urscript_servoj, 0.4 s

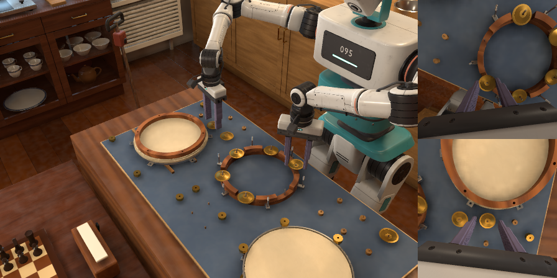R joints 105 58 -117 104 -86 75 -133, 449 -311 40, 0 0 -100, -5 -100 0, 64. L joints 106 22 -112 113 -82 70 -56, 372 59 56, 0 -1 -100, 60 -80 1, 46. Torso joints 384. Base. Camera 1104 763 953, -40 -67 -62, -84 54 -5
servoj([1.8346, 1.0141, -2.0407, 1.8182, -1.4965, 1.3030, -2.3290]) # right
rq_move(128) # right
servoj([1.8547, 0.3919, -1.9514, 1.9747, -1.4263, 1.2197, -0.9861]) # left
rq_move(163) # left
set_torso([0.384])
set_base([0.000, 0.000, 0.0000])

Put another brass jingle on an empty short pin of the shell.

servoj([1.8025, 1.0077, -2.0481, 1.8115, -1.5193, 1.2710, -2.3241]) # right
servoj([1.8148, 0.3819, -1.9777, 1.9624, -1.4659, 1.1953, -0.9805]) # left
rq_move(168) # left
set_base([0.000, 0.000, -0.0004])
